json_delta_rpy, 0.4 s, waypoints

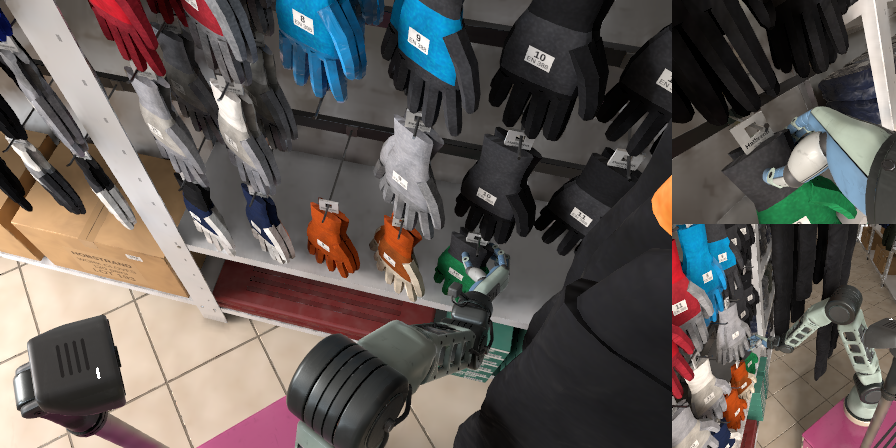R 812 244 281, 31 88 -36, 95 -29 13, 39, tips 13 12 105, 17 63 105, 4 64 105, -10 64 102, -23 70 92. Camera 316 -74 1346, 23 43 -87, 86 -50 -2

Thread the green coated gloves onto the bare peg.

{"arm": {"grip": 0.32, "thumb": {"thumb_x": -0.4, "thumb_y": 4.1, "thumb_z": 0.1}, "index": {"index_x": 0.0, "index_y": -9.0, "index_z": 0.0}, "middle": {"middle_x": 0.0, "middle_y": -8.0, "middle_z": 0.0}, "ring": {"ring_x": 0.0, "ring_y": -7.7, "ring_z": 0.0}, "little": {"little_x": -0.1, "little_y": -6.9, "little_z": -0.5}}}
